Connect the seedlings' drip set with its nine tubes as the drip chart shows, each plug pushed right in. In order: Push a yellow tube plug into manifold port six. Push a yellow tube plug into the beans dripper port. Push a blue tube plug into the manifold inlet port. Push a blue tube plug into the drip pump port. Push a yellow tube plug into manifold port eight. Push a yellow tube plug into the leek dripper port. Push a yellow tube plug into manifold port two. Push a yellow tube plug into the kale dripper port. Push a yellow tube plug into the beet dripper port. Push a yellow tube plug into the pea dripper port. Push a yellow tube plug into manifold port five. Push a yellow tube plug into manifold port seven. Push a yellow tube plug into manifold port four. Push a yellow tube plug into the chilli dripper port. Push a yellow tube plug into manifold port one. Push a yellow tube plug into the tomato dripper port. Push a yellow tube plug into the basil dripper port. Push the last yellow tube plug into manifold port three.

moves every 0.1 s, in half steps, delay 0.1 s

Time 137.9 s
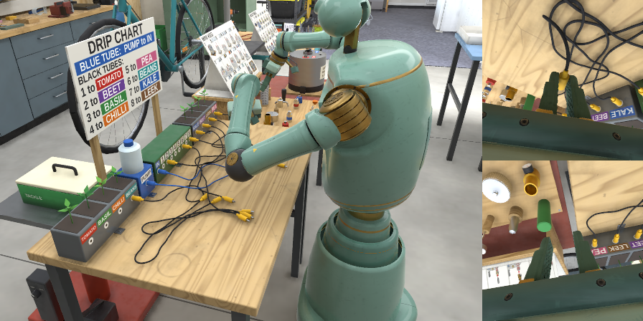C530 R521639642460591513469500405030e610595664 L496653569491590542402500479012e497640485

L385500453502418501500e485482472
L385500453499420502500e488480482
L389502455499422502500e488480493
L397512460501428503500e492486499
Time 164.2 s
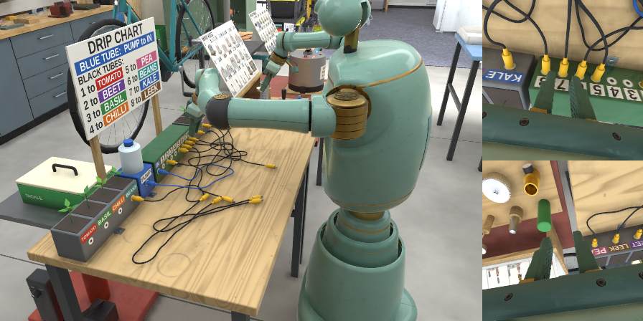C530 R521639642460591513470500405030e610595664 L454653566469594515456500410030e486601489

L568496472498586499500
L573502469498592499500
L575502470498594499500
L575504470498596499500
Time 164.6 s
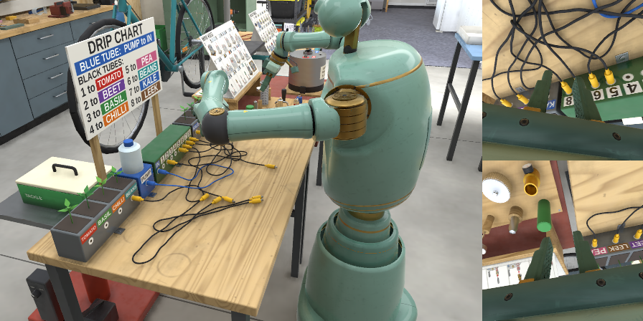C530 R521639642460591512470500405030e610595664 L469652560484594530411499455030e484605474

L575504470498596499500
L575504470498594499500
L575504470498594499500
L576506468498596499500
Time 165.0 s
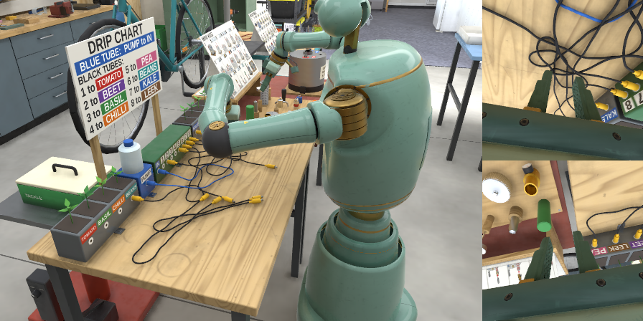C530 R521639642460591513469500405030e610595664 L485653554507595532403499525030e485610466

L576506468498596499500
L575504470498594499500
L575502470497594501500e502512522
L576504468497596501500
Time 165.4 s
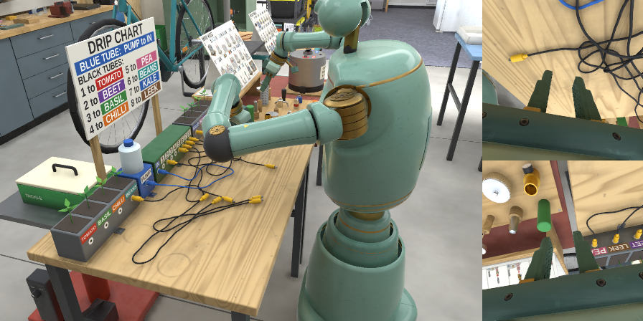C530 R521639642460591513469500405030e610595664 L501654547526595518444499583030e485613466

L576504468498596499500
L572506471498592499500
L567506473499584502500
L552514478500566500500
